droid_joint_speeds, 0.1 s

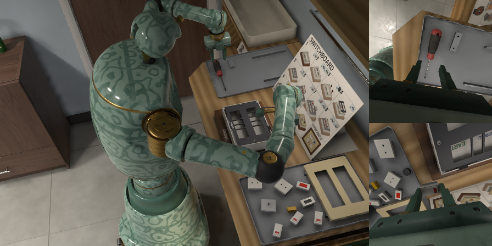R joints 94 39 -87 102 119 -109 -74, 503 -170 125, 1 0 -100, 14 99 0, 44. L joints 76 78 -72 120 116 -106 -15, 409 370 110, 0 0 -100, 100 -2 0, 44. Torso joints 268. Base. Camera 85 -1005 1242, 6 67 -74, 97 -21 -11

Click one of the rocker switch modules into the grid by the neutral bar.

[0.26, -0.55, -0.32, -0.10, 0.10, 0.20, 1.78, 0.69, 0.00, 0.00, 0.00, 0.00, 0.00, 0.00, 0.00, 0.60, 0.000, 0.000, 0.000, 0.00]
